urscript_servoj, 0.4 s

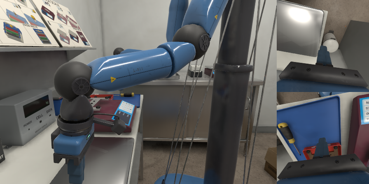R joints 24 -2 99 -1 -96 -12, 395 -355 108, 0 -1 -100, 20 98 -1, 0. L joints 23 23 61 5 -80 -37, 548 393 82, 10 -6 -99, 23 97 -4, 0. Torso joints 831. Base. Camera 463 740 363, -16 -96 -25, -99 17 -1
servoj([0.4119, -0.0380, 1.7268, -0.0091, -1.6816, -0.2135]) # right
rq_move(255) # right
servoj([0.4048, 0.3949, 1.0687, 0.0954, -1.3964, -0.6463]) # left
rq_move(255) # left
set_torso([0.831])
set_base([0.000, 0.000, 0.0000])

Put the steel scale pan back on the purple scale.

servoj([0.1259, -0.1046, 1.8313, -0.0024, -1.7202, 0.0731]) # right
